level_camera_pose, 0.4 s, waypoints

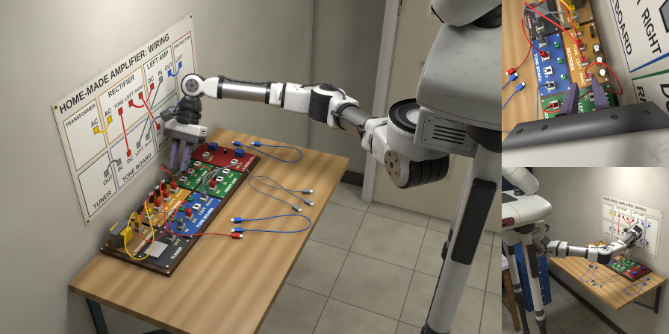R -226 863 1188, -24 85 -47, -89 0 45, 25. Base. Camera 959, -2 59 81, 100 3 0
R444716547476585453411500545025 B500500500

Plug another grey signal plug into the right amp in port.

R457693550485597480422500562025
